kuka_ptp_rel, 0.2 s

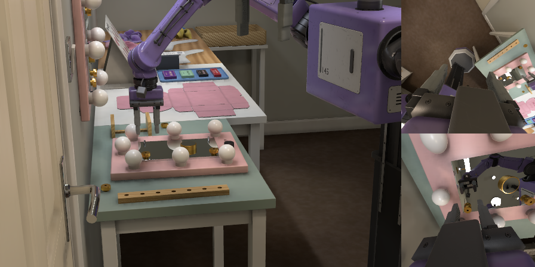R joints 132 30 8 91 -24 -53 127, 533 -358 104, 1 0 -100, -98 20 -1, 43. L joints 154 40 59 98 94 123 -146, 419 180 454, 0 0 -100, 46 -89 0, 94. Torso joints 765. Base. Camera 968 1364 662, -31 -90 -31, -94 33 -2

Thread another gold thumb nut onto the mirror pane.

R: PTP_REL {A1 2.80, A2 6.50, A3 -1.68, A4 1.25, A5 -4.60, A6 -1.64, A7 -9.07}
L: PTP_REL {A1 0.11, A2 0.16, A3 0.06, A4 0.30, A5 0.02, A6 -0.06, A7 0.21}
